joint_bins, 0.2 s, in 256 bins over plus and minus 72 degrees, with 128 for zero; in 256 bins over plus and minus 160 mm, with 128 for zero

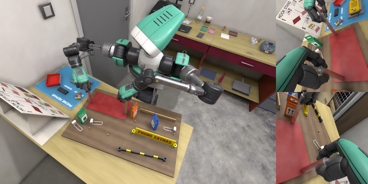R joints 144 96 -106 123 112 -78 -14, 404 -300 167, 0 1 -100, 69 72 1, 12, tips 15 34 124, 24 61 126, 6 61 125, -10 40 60, -21 40 54. L joints 118 35 -82 114 102 -64 13, 409 -49 175, 0 1 -100, -36 93 1, 11, tips 17 -33 124, 24 -60 126, 6 -59 125, -10 -40 60, -21 -40 54. Torso joints 186. Base. Camera 869 113 808, -64 -14 -75, -30 95 8

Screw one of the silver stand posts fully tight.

131 130 130 139 108 126 167 0 128 128 128 128 128 128 128 128 128 128 129 127 128 128 128 120 124 135 117 145 120 87 1 128 128 128 128 128 128 128 128 128 128 128 127 128 128 127 127 128 128 128
